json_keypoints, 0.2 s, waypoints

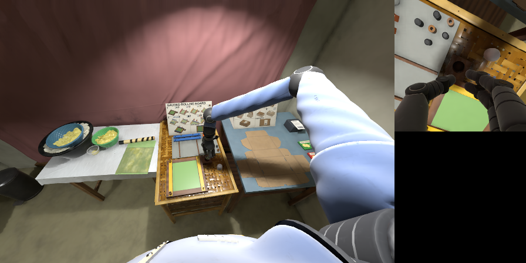R 688 -178 109, 0 0 -100, -93 -36 0, 20, tips 0 -22 176, 15 21 178, -15 21 178. Base. Camera 137 -18 936, 69 -11 -72, -15 -99 0
{"arm": {"points": [688.3, -178.1, 229.4, 706.5, -170.9, 109.4, 669.4, -185.0, 109.5], "thumb": [0.0, -21.5, 176.2], "index": [15.2, 20.7, 177.8], "middle": [-15.2, 20.5, 177.7]}, "base": [0.0, 0.0, 0.000]}

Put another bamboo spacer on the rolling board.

{"arm": {"points": [746.1, -257.5, 229.7, 764.6, -248.0, 109.8, 729.0, -265.8, 109.5], "thumb": [0.0, -21.8, 176.4], "index": [15.2, 20.8, 177.8], "middle": [-15.2, 20.4, 177.8]}, "base": [0.2, 0.0, 0.000]}
